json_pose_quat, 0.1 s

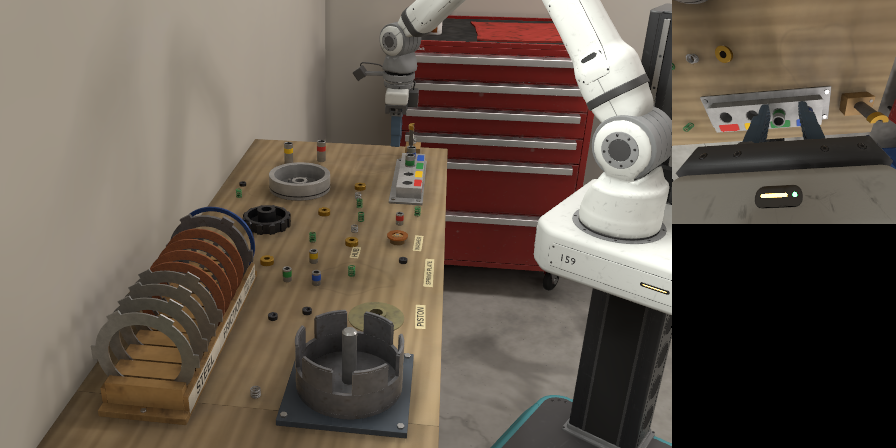R 35 -530 91, 0 -1 -100, -85 -53 0, 37. Base. Camera 1360 407 666, -69 -58 -44, -64 76 0
{"arm": {"position": [0.035, -0.530, 0.091], "rotation": [0.003, 0.875, -0.484, 0.000], "gripper": 0.037}, "base": [0.000, 0.000, 0.000]}

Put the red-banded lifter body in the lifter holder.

{"arm": {"position": [0.046, -0.582, 0.094], "rotation": [0.003, 0.875, -0.485, 0.001]}}
